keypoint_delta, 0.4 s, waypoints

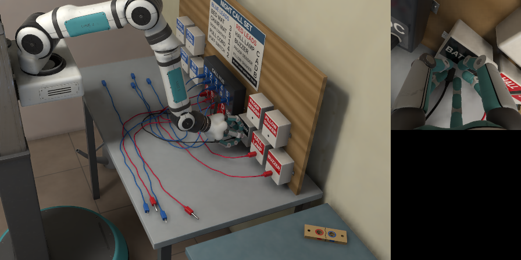R 211 1126 1487, 82 46 34, 23 28 -93, 27, tips 0 -22 145, 18 -6 144, 12 17 145, -11 20 146, -22 -11 146. Base. Camera 1201, 3 60 80, 100 -5 0

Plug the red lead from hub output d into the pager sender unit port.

R457425480475550495466555449t500489502i514496503m507509502r492507500l490500501 B500500500
